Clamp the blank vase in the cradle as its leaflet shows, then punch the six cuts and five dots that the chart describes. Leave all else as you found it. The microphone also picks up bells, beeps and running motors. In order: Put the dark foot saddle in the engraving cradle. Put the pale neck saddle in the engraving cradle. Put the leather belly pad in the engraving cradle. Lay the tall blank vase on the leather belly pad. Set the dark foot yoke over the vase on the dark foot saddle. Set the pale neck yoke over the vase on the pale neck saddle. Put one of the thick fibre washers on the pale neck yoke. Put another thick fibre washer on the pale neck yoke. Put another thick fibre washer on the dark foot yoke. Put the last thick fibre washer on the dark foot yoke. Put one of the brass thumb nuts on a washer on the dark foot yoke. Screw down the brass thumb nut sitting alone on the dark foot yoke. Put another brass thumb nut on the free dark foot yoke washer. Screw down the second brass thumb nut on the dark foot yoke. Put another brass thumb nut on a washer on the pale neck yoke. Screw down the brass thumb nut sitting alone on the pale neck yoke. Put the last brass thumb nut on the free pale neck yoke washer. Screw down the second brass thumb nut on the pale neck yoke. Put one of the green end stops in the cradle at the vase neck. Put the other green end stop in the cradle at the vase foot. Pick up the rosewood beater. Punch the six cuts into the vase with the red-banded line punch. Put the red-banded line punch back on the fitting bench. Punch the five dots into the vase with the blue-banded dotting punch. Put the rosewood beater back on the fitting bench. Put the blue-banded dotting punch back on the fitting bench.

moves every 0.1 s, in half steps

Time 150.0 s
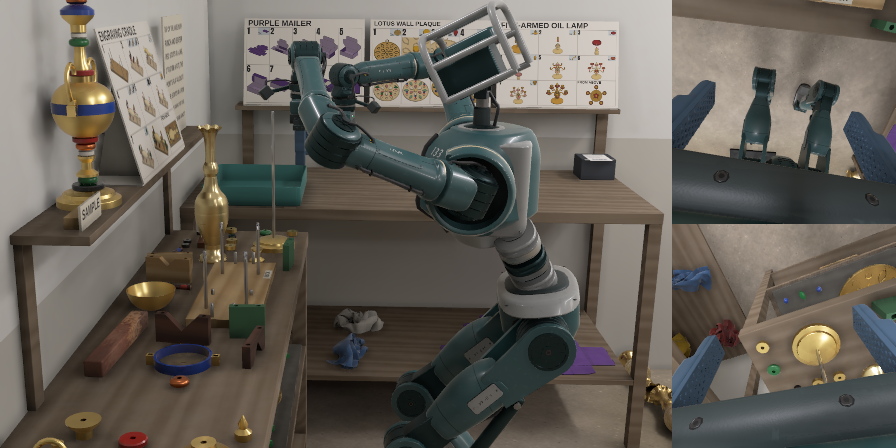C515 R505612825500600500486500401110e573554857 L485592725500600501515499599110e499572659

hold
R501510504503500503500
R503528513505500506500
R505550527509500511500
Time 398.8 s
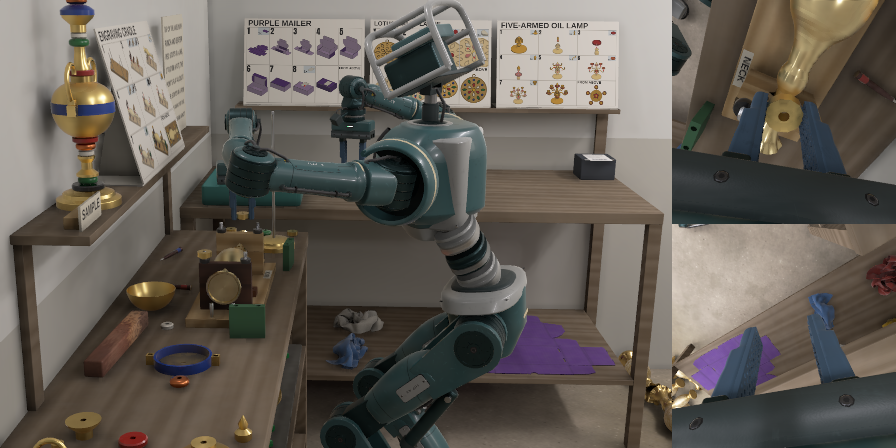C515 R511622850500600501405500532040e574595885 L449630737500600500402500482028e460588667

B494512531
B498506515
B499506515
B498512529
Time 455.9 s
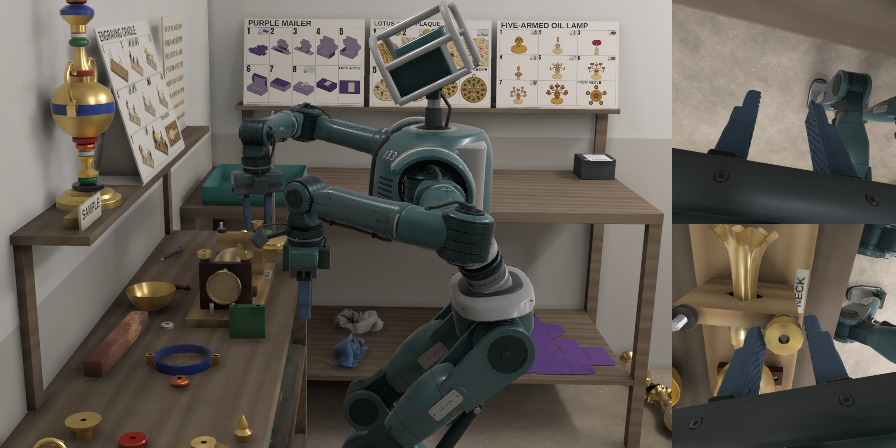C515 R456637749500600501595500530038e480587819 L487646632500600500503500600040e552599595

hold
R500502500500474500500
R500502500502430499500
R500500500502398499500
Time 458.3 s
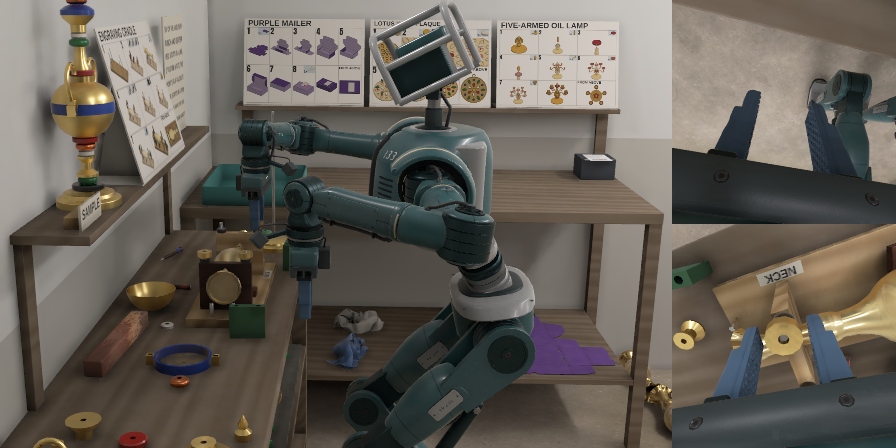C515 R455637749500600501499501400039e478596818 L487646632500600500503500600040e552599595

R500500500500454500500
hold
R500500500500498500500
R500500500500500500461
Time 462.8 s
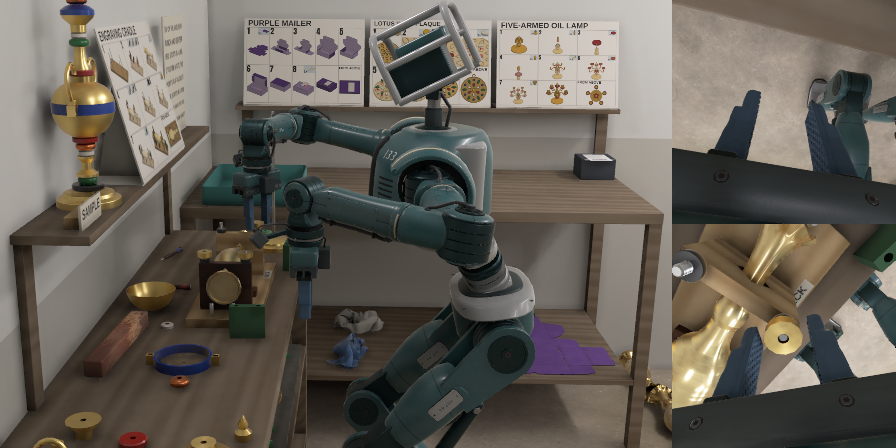C515 R456637749500600501559499581039e480589820 L487646632500600500503500600040e552599595

R500500500500384497500
R500500500500384497500
R500500500499384498500
R500500500499382498500
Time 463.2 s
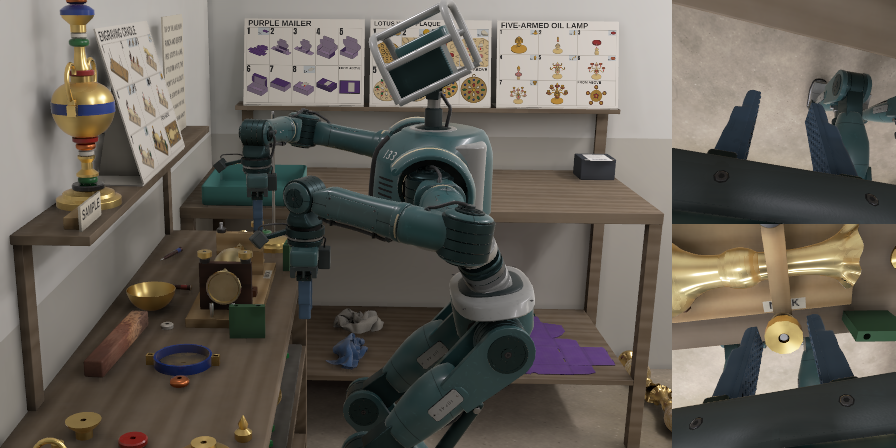C515 R456637749500600501480499598039e479591819 L487646632500600500503500600040e552599595

R498500501500384500500e500500500
R500500500500386500500
R500500500499386498500
R498500501499384498500
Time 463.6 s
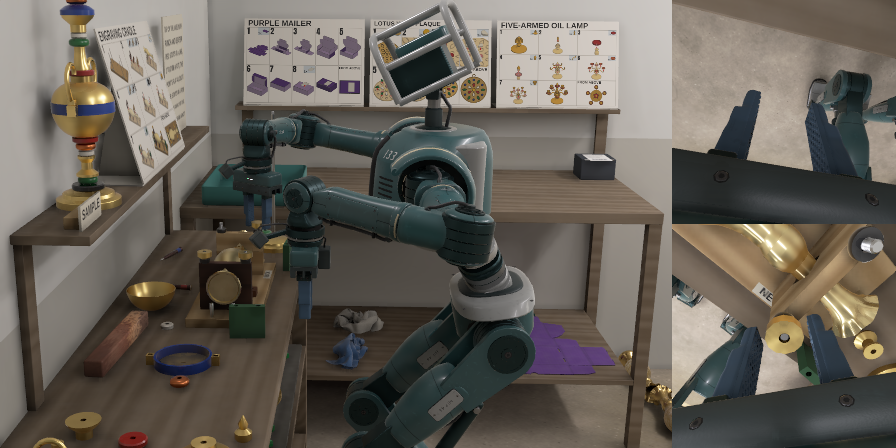C515 R456637749500600501414499551039e479592819 L487646632500600500503500600040e552599595

R498500501499384498500
R500500500502384499500
R500500500502384499500
R499500498499384498500
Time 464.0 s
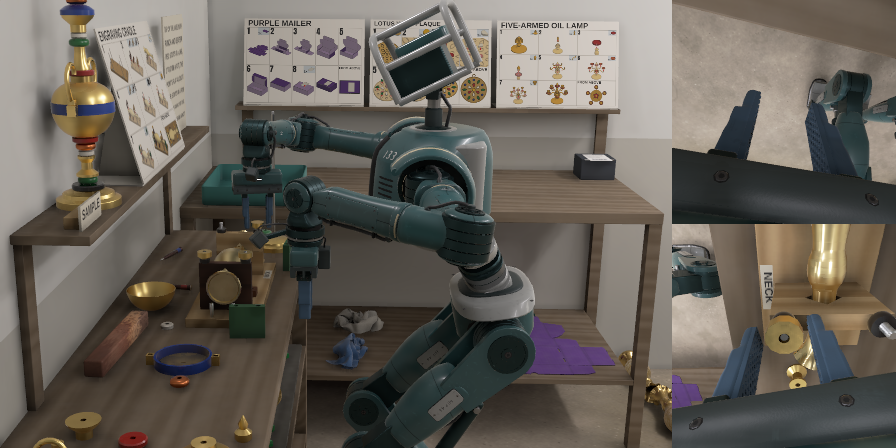C515 R456637749500600502404500471039e479594819 L487646632500600500503500600040e552599595

R500500500499382498500
R498500501499384498500
R499500498500384497500
R499500498502384499500
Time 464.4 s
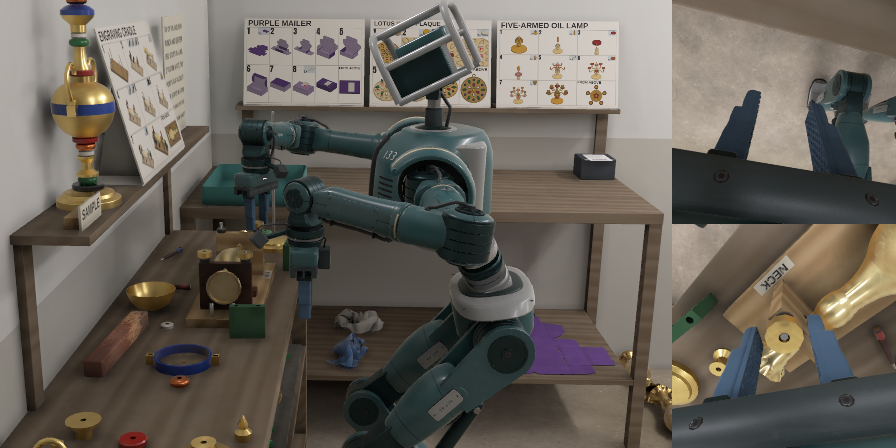C515 R455637749500600501458501409039e479596819 L487646632500600500503500600040e552599595

R502500499500384500500
R500500500499410498500
R500500500499454498500
hold
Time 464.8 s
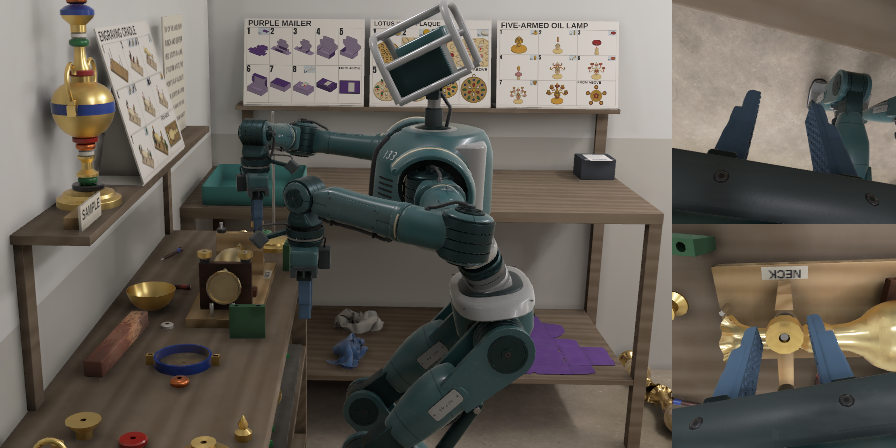C515 R455637749500600501519501402039e478597819 L487646632500600500503500600040e552599595

R500500500
R500500500501502502461
hold
R500500500500500500500
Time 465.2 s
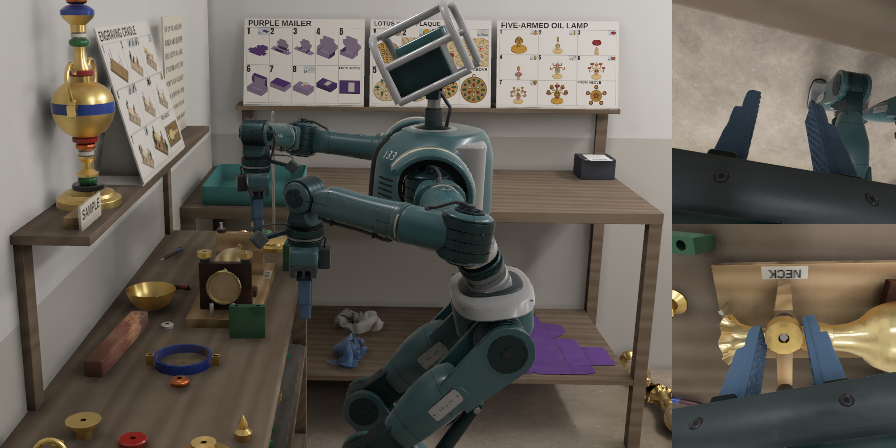C515 R455637749500600501519501402029e478597819 L487646632500600500503500600040e552599595

hold
hold
hold
R500500500500524500500
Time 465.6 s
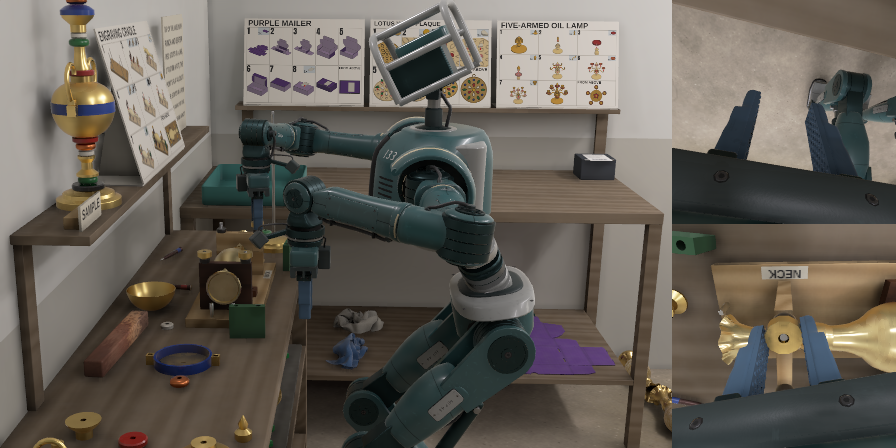C515 R455637749500600501518501402028e478597819 L487646632500600500503500600040e552599595

R500500500500570500500e501490502
R498500501500604500500
R500500500501614502500
R501500502501616502500
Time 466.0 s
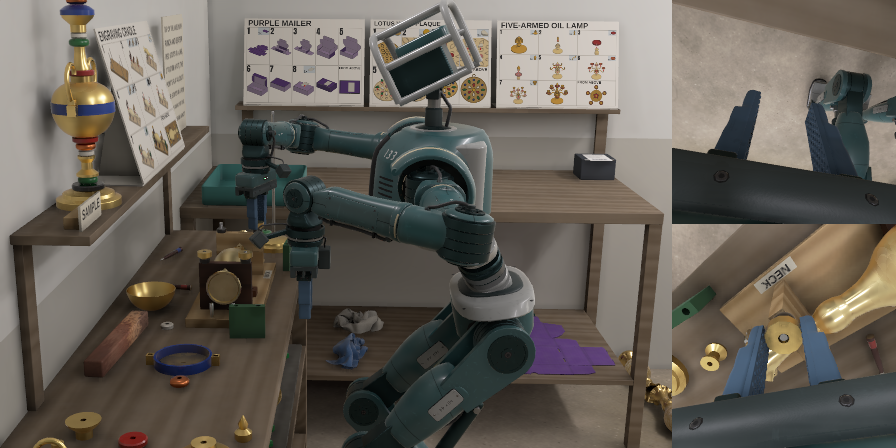C515 R455637749500600501448501414028e479595819 L487646632500600500503500600040e552599595

R501500502501616502500
R501500502501616502500
R501500502501616502500
R501500502501618502500
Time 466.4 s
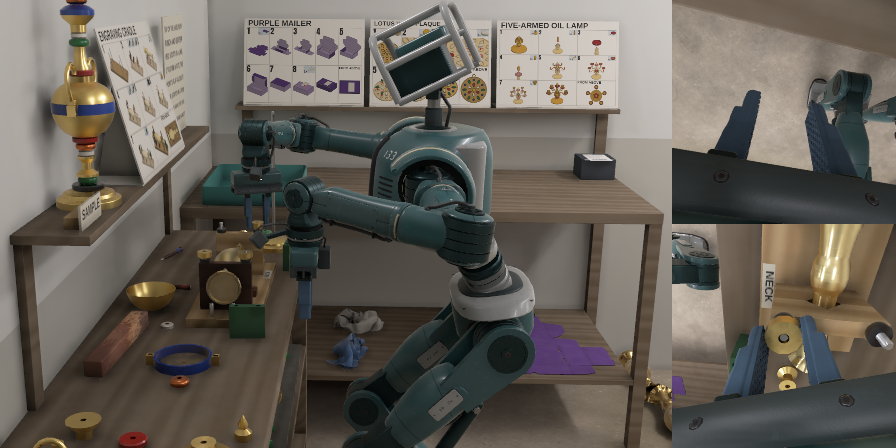C515 R456637749501600501402501481028e479595819 L487646632500600500503500600040e552599595

R501500502500616503500
R501500502500616503500e504484505
R500500500501618502500
R501500502501616502500
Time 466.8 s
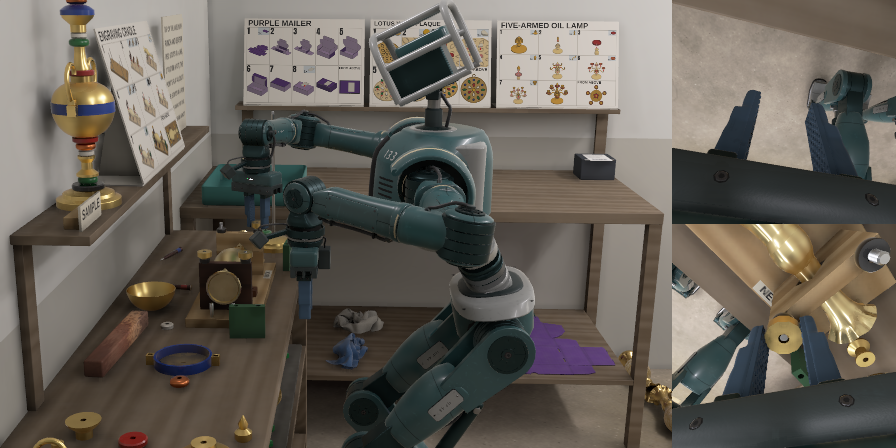C515 R456637749501600501420500559028e479592820 L487646632500600500503500600040e552600595

R500500500501616502500
R500500500501618502500
R500500500503616503500
R500500500503616503500
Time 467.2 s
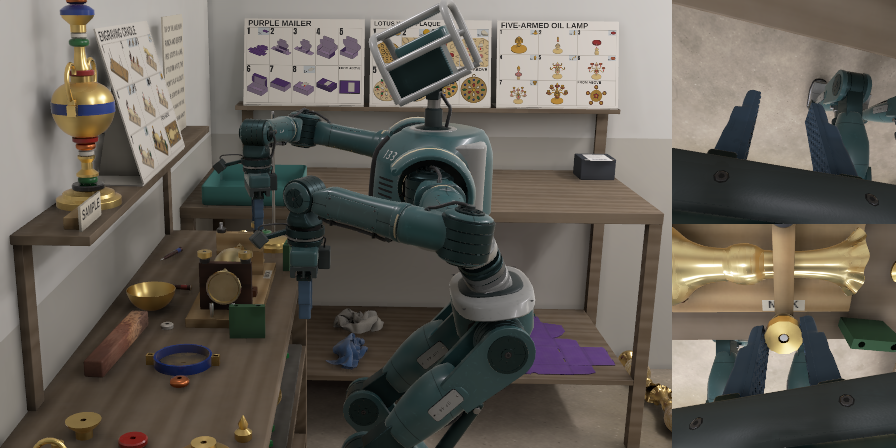C515 R456637749500600500491500600028e480591820 L487646632500600500503500600040e552600595

R500500500501616502500
R500500500501614502500
R500500500501616502500
R500500500501616502500
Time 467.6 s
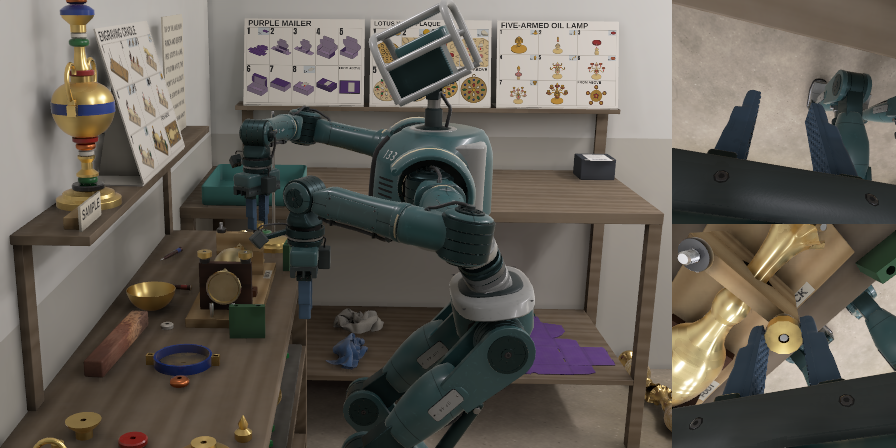C515 R456637749500600501567500574028e480589820 L487646632500600500503500600040e552600595

R500500500500618500500e503482500
R500498500500590500500
R500498500500546500500
hold
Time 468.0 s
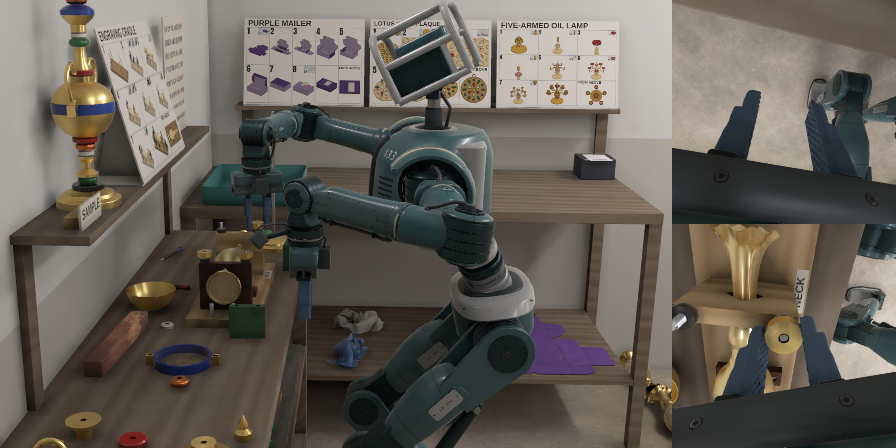C515 R456637749500600501595500531028e480587819 L487646632500600500503500600040e552599595

hold
hold
R500498500500500500515
R500498500500500500511
hold
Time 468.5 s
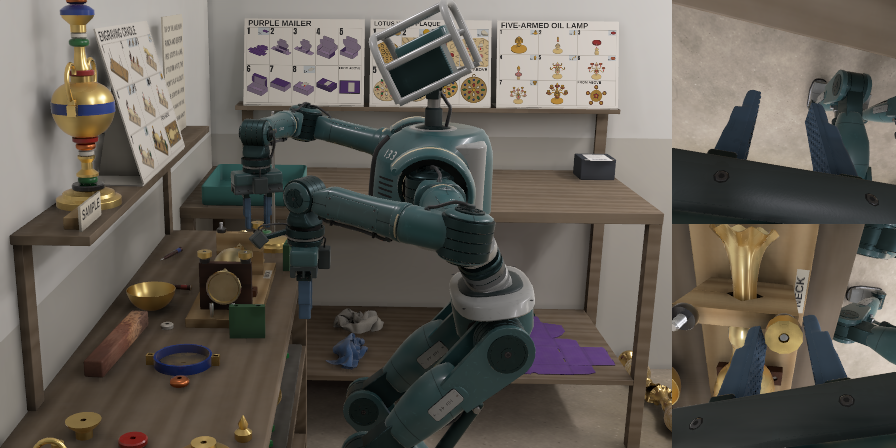C515 R456637749500600501595500531038e480587819 L487646632500600500503500600040e552599595

hold
R500502500500476500500
R500502500500430500500
R501500502502396499500
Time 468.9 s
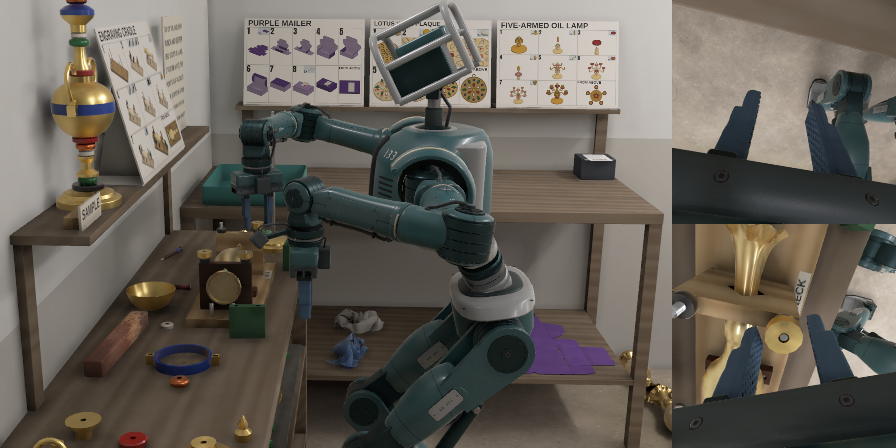C515 R456637749500600501586500551039e480587819 L487646632500600500503500600040e552599595

R500500500500386497500
R500500500499384498500
R501500502499384498500
R501500502500384500500
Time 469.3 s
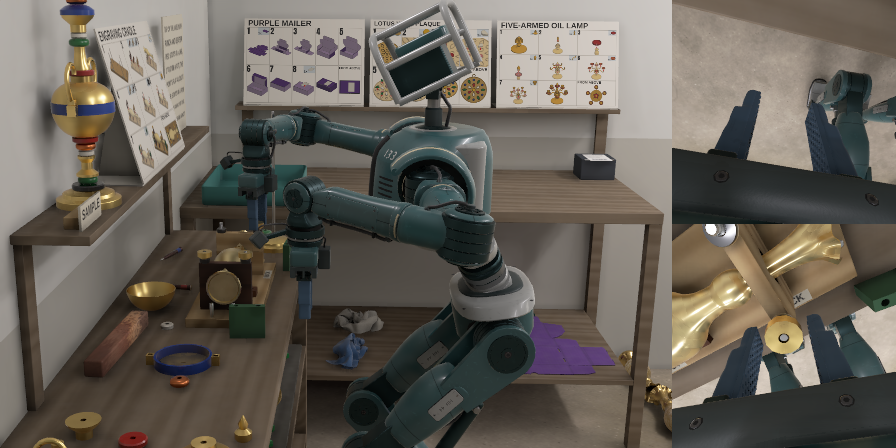C515 R456637749500600501521499598039e480590820 L487646632500600500503500600040e552599595

R500500500500386500500
R500500500499384498500
R500500500500384497500
R498500501500384497500
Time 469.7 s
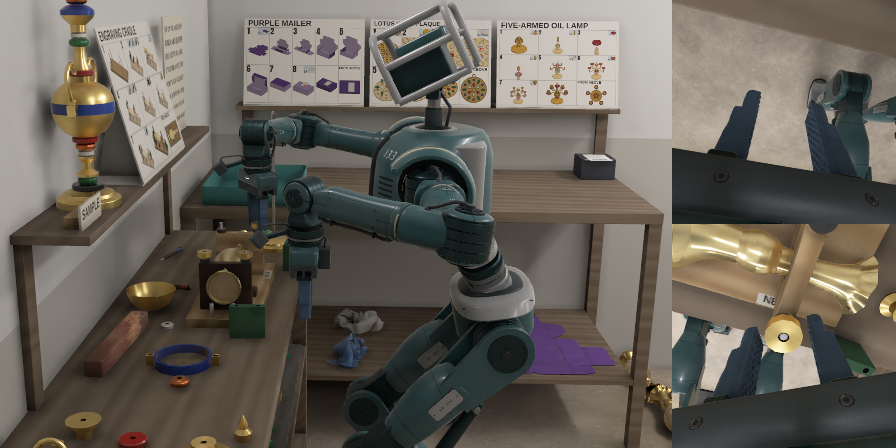C515 R456637749500600501442499581039e479592819 L487646632500600500503500600040e552599595

R500500500499384498500
R498500501499384498500
R498500501500382500500
R500500500500382500500
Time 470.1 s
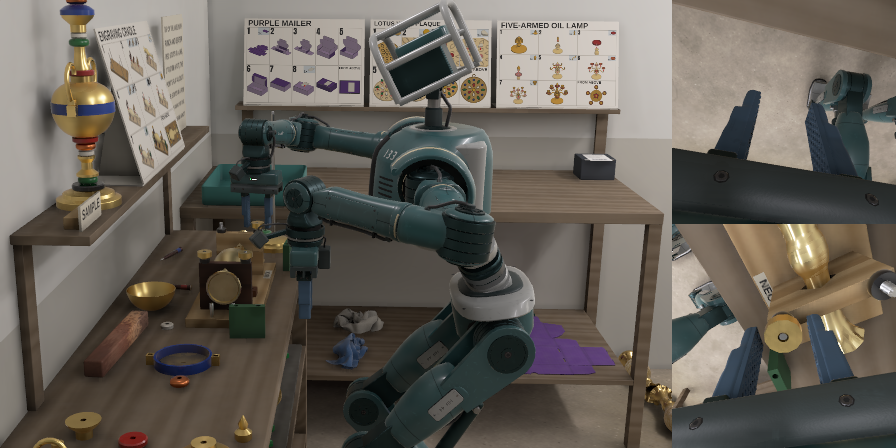C515 R455637750500600501401500511039e479594819 L487646632500600500503500600040e552599595

R500500500499384498500e500502500
R500500500500384497500
R497500500500384497500
R499502498499386498500
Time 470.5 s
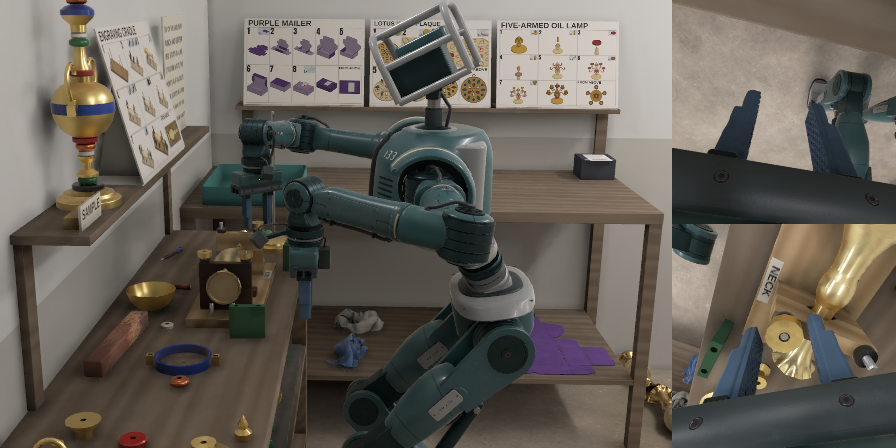C515 R455637749500600501425501434039e479595819 L487646632500600500503500600040e552599595

R500502500499384498500
R500500500500384500500
R499498498500384500500
R499500498499408498500
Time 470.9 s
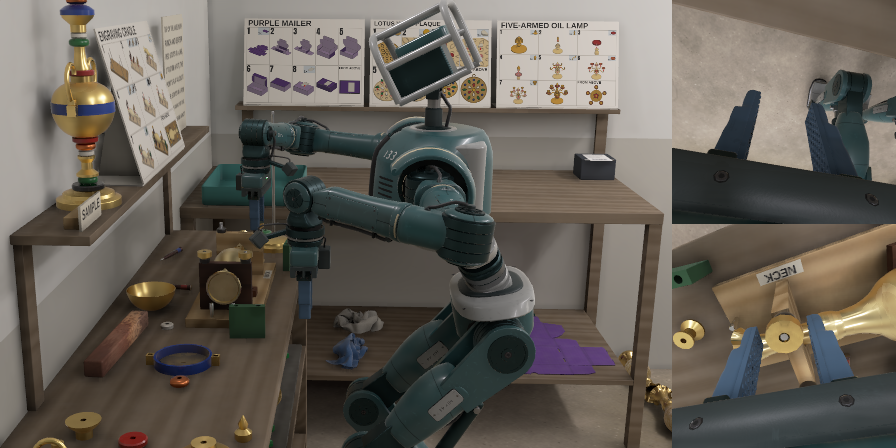C515 R455637749500600501499501400039e479597819 L487646632500600500503500600040e552599595

R500500500502454499500
hold
R502500499500500500500
R500500500500500500461
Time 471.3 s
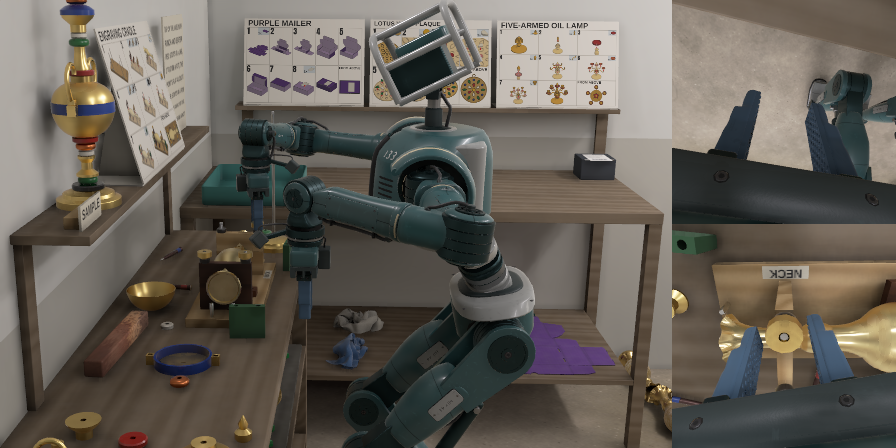C515 R455637749500600501519501402039e478597818 L487646632500600500503500600040e552599595

R500500500500500500500
hold
hold
hold
hold
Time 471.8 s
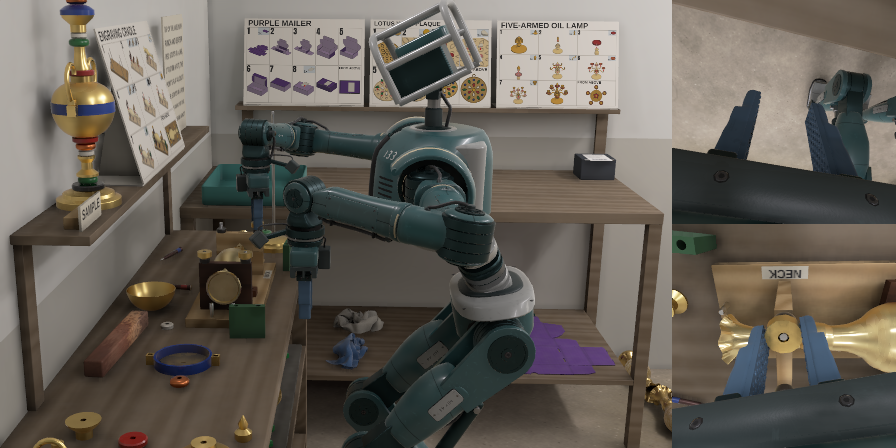C515 R455637749500600501519501402028e478597818 L487646632500600500503500600040e552599595

R500500500500526500500
R500500500500570500500
R501500502498602501500
R501500502500614503500e503486503
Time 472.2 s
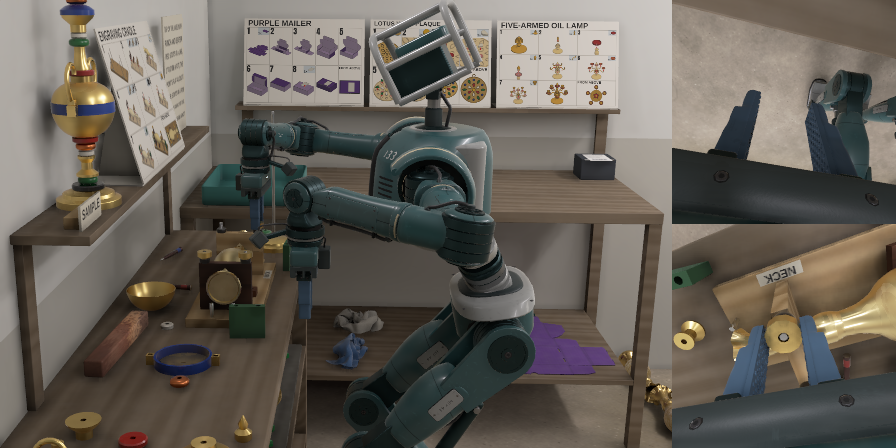C515 R455637749500600501478501403028e478597819 L487646632500600500503500600040e552599595

R501500502501616502500
R501500502501616502500
R501500502500616500500
R501500502501618502500
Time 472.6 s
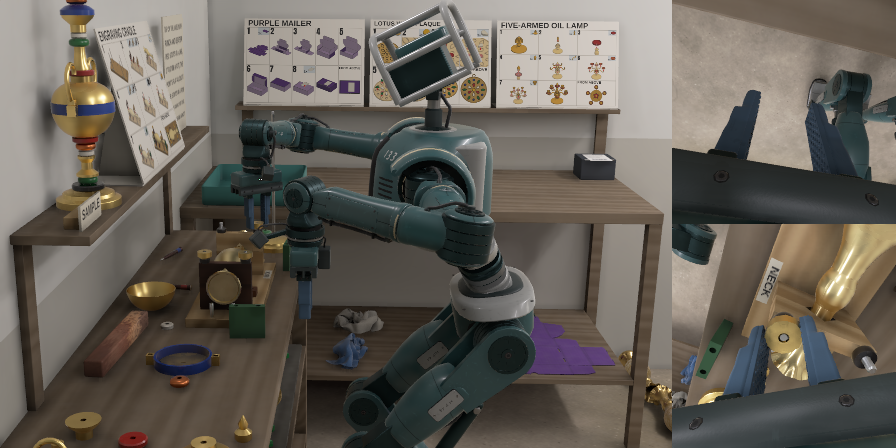C515 R455637749500600501413500451028e479595819 L487646632500600500503500600040e552600595

R501500502501618502500
R500500500501616502500
R501500502500616503500
R501500502500616503500
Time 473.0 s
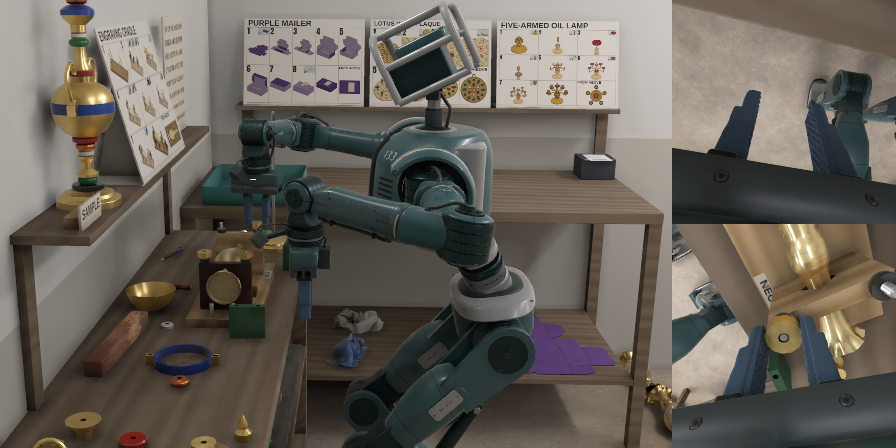C515 R456637749500600501405500532028e479594819 L487646632500600500503500600040e552600595

R500500500501616502500
R500500500501616502500
R500500500501616502500e502482499
R500500500501618502500
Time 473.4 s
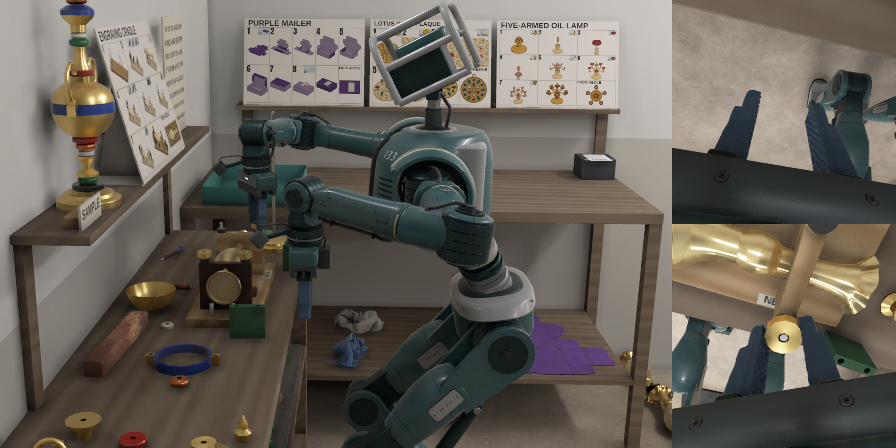C515 R456637749501600500461500592028e479592820 L487646632500600500503500600040e552600595

R500500500503614503500
R500500500503616503500
R500500500503616503500
R500500500501616502500
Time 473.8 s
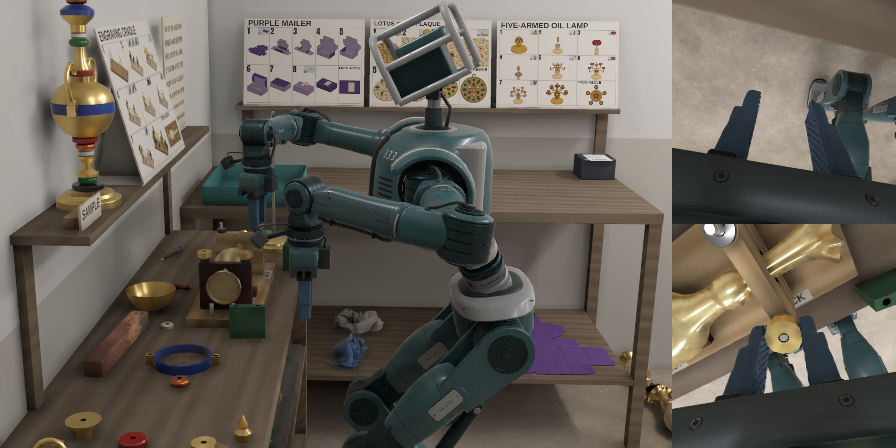C515 R456637749500600500541500591028e480589820 L487646632500600500503500600040e552599595

R500500500501616502500
R500498500501618502500
R500498500500592500500
R500498500500546500500
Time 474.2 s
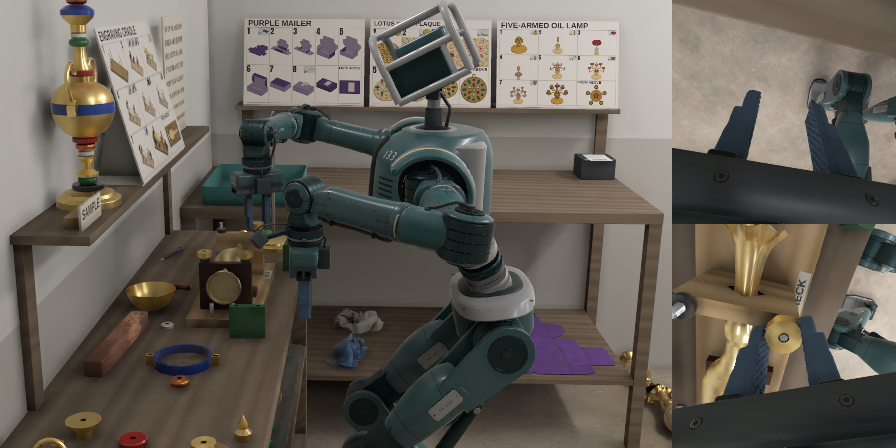C515 R456637749500600501593500537028e480588819 L487646632500600500503500600040e552599595

R500498500500514500500
hold
hold
R500498500500500500514
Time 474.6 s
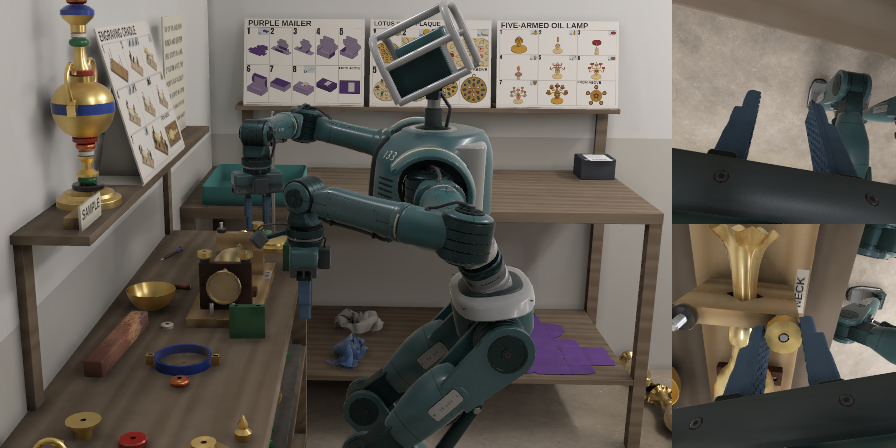C515 R456637749500600501595500531028e480588819 L487646632500600500503500600040e552599595

R500498500500500500512
hold
hold
R500502500502476499500
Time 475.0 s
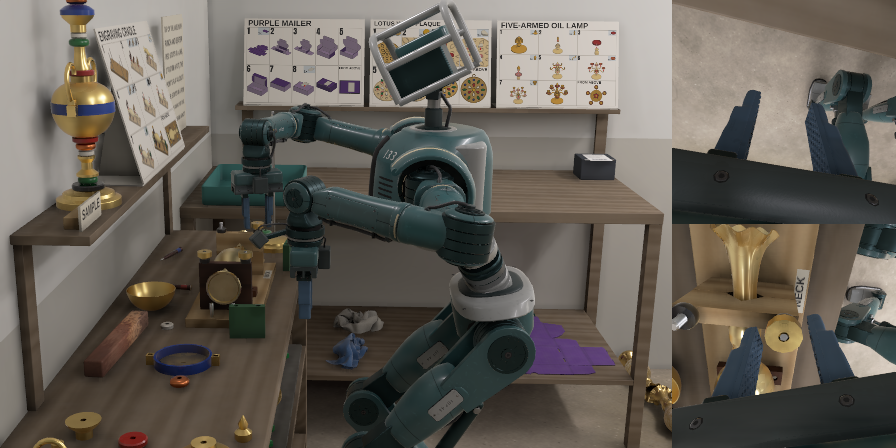C515 R456637749500600501595500532040e480588819 L487646632500600500503500600040e552599595

R500502500502430499500
R500500500499396498500
R501500502499386498500
R501500502499386498500
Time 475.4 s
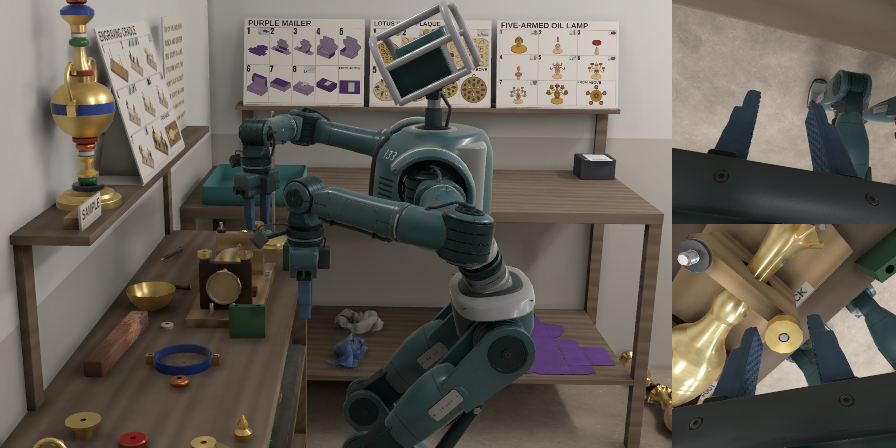C515 R456637749500600501550499587040e480590819 L487646632500600500503500600040e552599595

R501500502500384500500e499506498
R500500500500384500500
R500500500499384498500
R500500500500384497500
